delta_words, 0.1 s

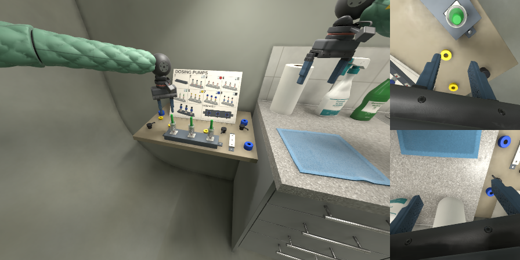R 440 127 487, 0 100 0, -100 0 -8, 110. L -143 303 594, 0 100 0, -94 0 -34, 45. Camera 428, 0 58 81, 100 0 0

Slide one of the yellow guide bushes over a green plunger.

R right 0 tipaway 0 L left 24 down 23 away 38 tipaway 0
